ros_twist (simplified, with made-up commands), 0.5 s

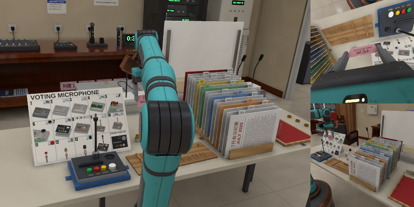R 388 -9 305, 2 -7 -100, -33 94 -7, 83. Base. Camera -781 103 737, 92 -12 -37, -10 -99 7

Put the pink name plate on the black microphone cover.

twist: {linear: {x: -0.091, y: 0.191, z: -0.015}, angular: {x: -0.04, y: -0.01, z: -0.02}}
gripper: {position: 0.073}
cmd_vel: {linear: {x: 0.000, y: 0.000}, angular: {z: 0.000}}
